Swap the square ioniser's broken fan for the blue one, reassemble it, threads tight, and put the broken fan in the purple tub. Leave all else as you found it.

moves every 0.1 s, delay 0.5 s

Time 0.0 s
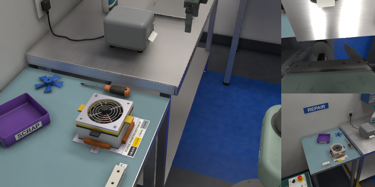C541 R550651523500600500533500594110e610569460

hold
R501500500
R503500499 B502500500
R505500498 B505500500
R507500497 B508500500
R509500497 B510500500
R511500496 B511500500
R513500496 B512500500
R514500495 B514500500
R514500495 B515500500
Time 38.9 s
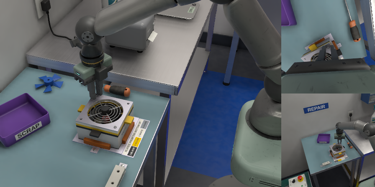C541 R469676454500600500576500565016e553584451

R500500500500554500500
R500500500500555500500
R500500500500551500500
R500500500500532501500
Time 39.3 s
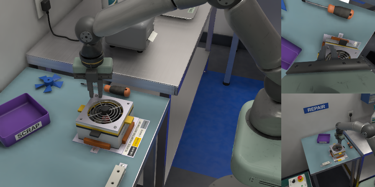C541 R469676454500600500599500488016e553585445

R500500500500508501484
R501500501500480500500
R500501500500457499500
R500501500500447499500
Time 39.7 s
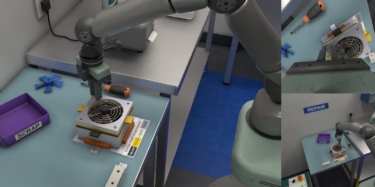C541 R469676454500600500558500418016e552585441

R500501500500445500500
R500501500500445500500
R500501500500445500500
R500501500500445500500
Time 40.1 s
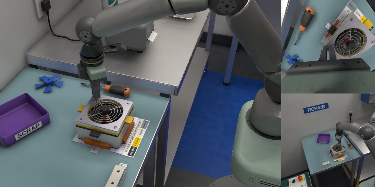C541 R469676454500600500553500415007e553585441

R500501500500445500500
R500501500500445500500
R500501500500446500500
R500501500500446500500
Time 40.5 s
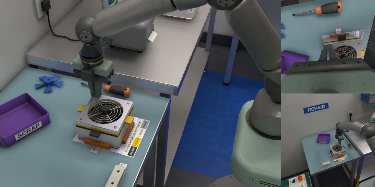C541 R469676454500600500596500472007e553585445

R500501500500445500500
R500501500500446500500
R500501500500446500500
R500501500500446500500
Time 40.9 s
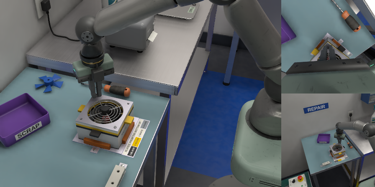C541 R469676454500600500579500561007e553584452

R500501500500445500500
R500501500500445500500
R500501500500446500500
R500501499500446500500
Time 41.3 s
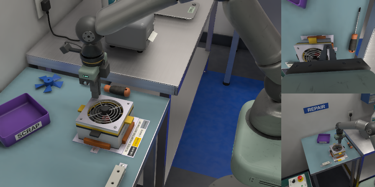C541 R469676454500600500508500600007e554584458

R500501499500445500500
R500501499500445500500
R500501499500446500500
R500501499500446500500
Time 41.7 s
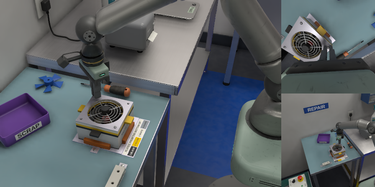C541 R469676454500600500439500579007e554585462

R500501499500445500500
R500501499500445500500
R500501499500445500500
R500501499500445500500e497509519
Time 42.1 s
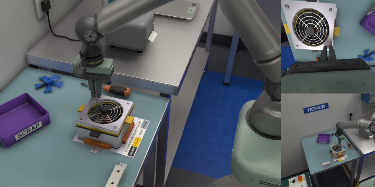C541 R469676454500600500400500498007e553587469

R500501499500450500500
R500500500500469500500
hold
hold
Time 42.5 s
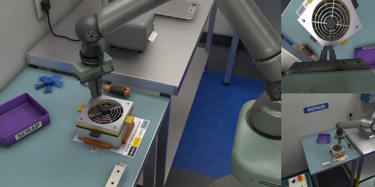C541 R469676454500600500427500432007e553589474

R500501500500500499500
hold
hold
R500501500500523500510
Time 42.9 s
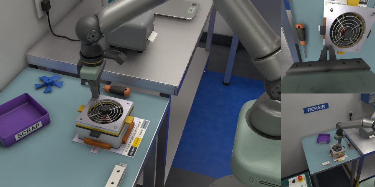C541 R469676454499600500487500401007e552592480

R500501500500546500509
R500501499500554500500
R500499500500555500500
R500499500500555500500
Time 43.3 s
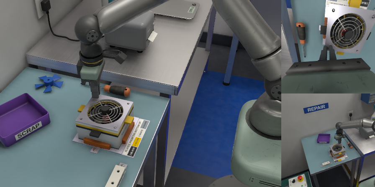C541 R469676454500600500488500401007e552592480

R500499500500554500500
R500500500500554500500
R500500500500554500500
R500500500500554500500
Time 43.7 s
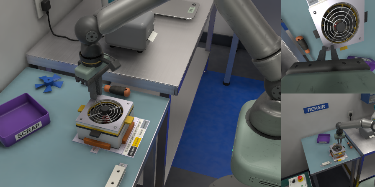C541 R469677454500600500430500429016e552589474

R500500500501554500500
R500500500500554500500
R500500500500555500500
R500500500500555500500
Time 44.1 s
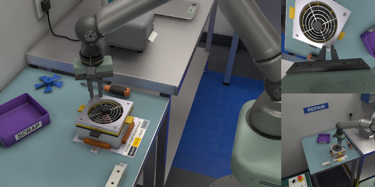C541 R469676454500600500400500494016e553587469

R500500499500554500500
R500500500500554500500
R500500500500554500500
R500500500500554500500
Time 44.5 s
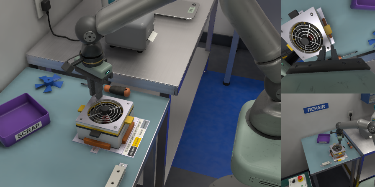C541 R469676454500600500436500577016e553585461

R500500501500554500500
R500500500500554500500
R500500500500555500500
R500500500500555500500
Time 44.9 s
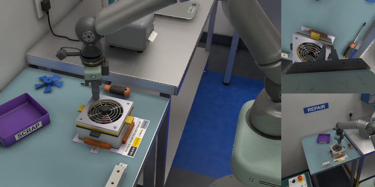C541 R469676454500600500513500599016e553584455

R500500500500554500500
R500500500500554500500
R500500500500554500500
R500500500500554500500
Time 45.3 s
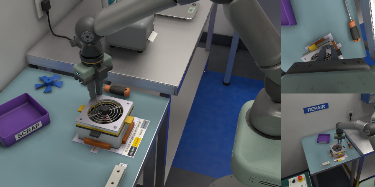C541 R469676454500600500576500565016e553584451

R500500500500554500500
R500500500500554500500
R500500500500551500500
R500500500500532500500
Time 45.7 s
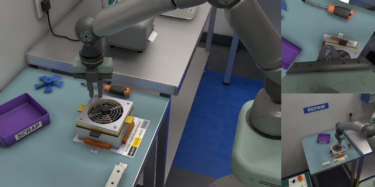C541 R469676454500600500597500477016e553585444

R500501500500509500484
R500501500500480500500
R500500500500456500500
R500500500500447500500
